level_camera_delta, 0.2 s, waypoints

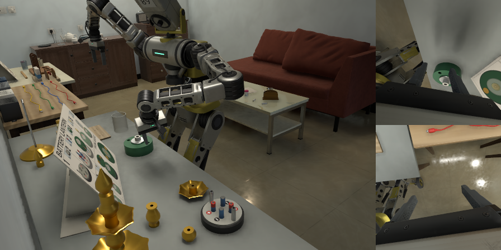R -543 338 1755, 0 100 0, -66 0 75, 110. L -163 513 1044, -2 90 44, -94 14 -32, 54. Base. Camera 614, -2 41 91, 100 6 0

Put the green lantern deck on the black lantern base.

R500500500 L464504542480521503500 B500500500
